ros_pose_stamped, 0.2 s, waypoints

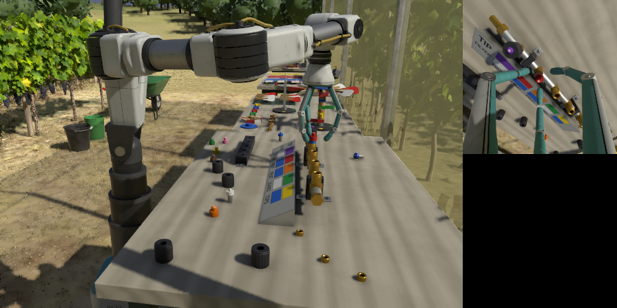R 585 -152 106, 0 0 -100, 16 -99 0, 52, tips 0 -33 200, 28 16 200, -28 16 200. Base. Camera 328 -1156 387, 2 95 -31, 100 -2 0
pose: {position: {x: 0.5848, y: -0.1517, z: 0.1061}, orientation: {x: -0.997, y: -0.083, z: 0.002, w: 0.001}}
gripper: {position: 0.0525}
thumb: {thumb_x: 0.0000, thumb_y: -0.0329, thumb_z: 0.2000}
index: {index_x: 0.0283, index_y: 0.0164, index_z: 0.1999}
middle: {middle_x: -0.0280, middle_y: 0.0160, middle_z: 0.1996}
base: {forward: 0.0000, left: 0.0000, turn_left: 0.000}

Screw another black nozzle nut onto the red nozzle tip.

pose: {position: {x: 0.5761, y: -0.1517, z: 0.1316}, orientation: {x: -0.997, y: -0.083, z: 0.001, w: 0.001}}
gripper: {position: 0.0523}
thumb: {thumb_x: 0.0000, thumb_y: -0.0334, thumb_z: 0.1999}
index: {index_x: 0.0285, index_y: 0.0164, index_z: 0.1998}
middle: {middle_x: -0.0282, middle_y: 0.0160, middle_z: 0.1995}
base: {forward: 0.0000, left: 0.0008, turn_left: 0.000}
